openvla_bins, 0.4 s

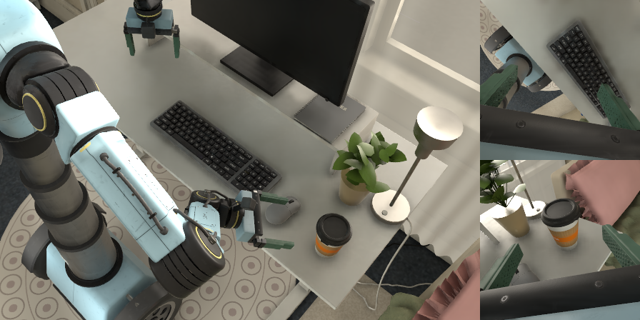R 108 149 1098, 92 18 33, 6 80 -60, 110. L -232 -295 1241, -4 60 80, 100 5 1, 110. Camera 1124, 3 -59 -81

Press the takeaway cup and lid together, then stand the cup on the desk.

done
